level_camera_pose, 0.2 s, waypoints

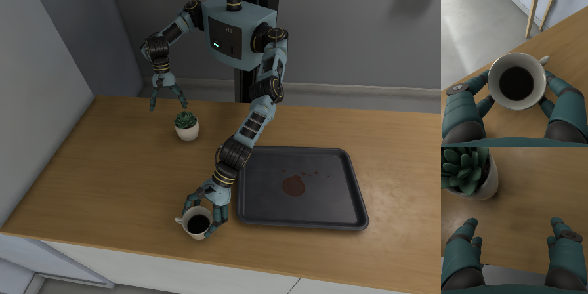R -244 643 766, 1 95 -30, -100 -1 -5, 112, tips 18 -66 131, 19 66 131, -19 66 131, -19 -66 131. L -90 666 287, -46 74 -49, -73 0 69, 73, tips 19 49 131, 19 -41 131, -19 -32 131, -19 40 131. Camera 716, -4 77 64, 100 5 0
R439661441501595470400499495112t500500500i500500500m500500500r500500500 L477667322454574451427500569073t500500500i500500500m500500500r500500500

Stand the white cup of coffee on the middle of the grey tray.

R439661441501595469400500495112t501500500i500501500m500501500 L484655325463574444417500555059t500480500i500533493m500531490r500468493
